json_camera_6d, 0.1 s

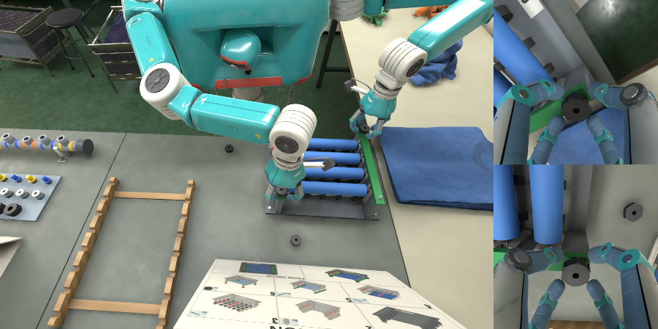R 86 61 606, 2 56 83, -71 59 -38, 38, tips 0 -26 123, 25 0 123, 0 26 123, -25 0 123. L 340 -105 711, 2 57 82, -11 -81 57, 38, tips 0 26 123, 25 0 123, 0 -25 123, -25 0 123. Base. Camera 1417, -3 -56 -83
{"right": {"position": [0.086, 0.061, 0.606], "rotation": [0.705, 0.576, -0.414, -0.708, 0.593, -0.383], "gripper": 0.038, "thumb": [0.000, -0.026, 0.123], "index": [0.025, 0.000, 0.123], "middle": [0.000, 0.026, 0.123], "ring": [-0.025, 0.000, 0.123]}, "left": {"position": [0.340, -0.105, 0.711], "rotation": [-0.993, 0.105, -0.049, -0.114, -0.815, 0.568], "gripper": 0.038, "thumb": [0.000, 0.026, 0.123], "index": [0.025, 0.000, 0.123], "middle": [0.000, -0.025, 0.123], "ring": [-0.025, 0.000, 0.123]}, "base": [0.000, 0.000, 0.000]}

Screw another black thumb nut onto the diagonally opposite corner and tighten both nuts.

{"right": {"position": [0.086, 0.061, 0.606], "rotation": [0.963, 0.205, -0.172, -0.267, 0.798, -0.540], "gripper": 0.039, "thumb": [0.000, -0.025, 0.123], "index": [0.026, 0.000, 0.123], "middle": [0.000, 0.026, 0.123], "ring": [-0.026, 0.000, 0.123]}, "left": {"position": [0.341, -0.105, 0.711], "rotation": [-0.807, 0.498, -0.319, -0.591, -0.658, 0.467], "gripper": 0.039, "thumb": [0.000, 0.025, 0.123], "index": [0.025, 0.000, 0.123], "middle": [0.000, -0.026, 0.123], "ring": [-0.026, 0.000, 0.123]}, "base": [0.000, 0.000, 0.000]}
